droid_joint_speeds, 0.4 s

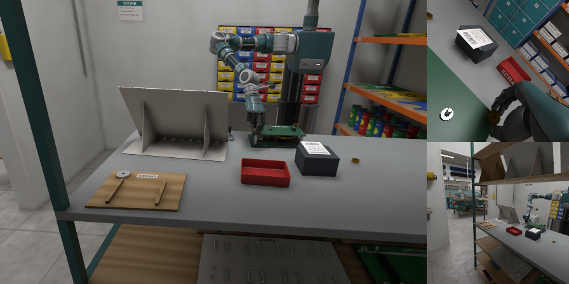R joints 100 79 -125 107 -119 32 -144, 510 -355 88, 1 -1 -100, 99 14 0, 19, tips 13 28 124, 23 64 125, 6 61 125, -10 43 56, -22 42 51. Torso joints 766. Base. Camera 1528 -601 455, -92 5 -39, 5 100 2

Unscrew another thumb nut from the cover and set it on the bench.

[0.02, 0.01, 0.01, 0.01, 0.03, 0.03, -0.03, 0.95, 0.000, -0.003, 0.001, 0.002, 0.002, 0.000, 0.000, 0.003, -0.002, 0.000, -0.003, 0.003, 0.000, 0.000, 0.000, 0.000, 0.000, 0.000, 0.000]
